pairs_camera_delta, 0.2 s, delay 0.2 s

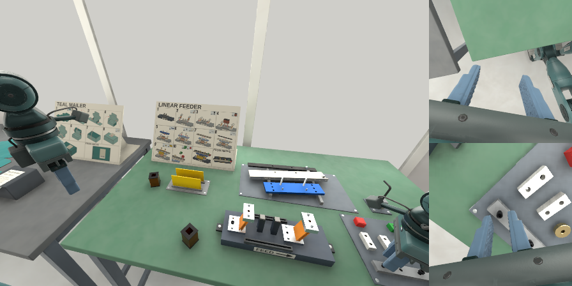R 441 292 411, 0 86 51, 66 -38 65, 23. L -346 91 386, 0 85 52, 80 31 -51, 58. Base. Head 11 31. Camera 513, 0 -86 -52

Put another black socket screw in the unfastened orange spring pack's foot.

R: position x=-1 y=+12 z=+6 | L: position x=+0 y=+0 z=+0 | base forward=+0 left=+0 turn_left=+0.0
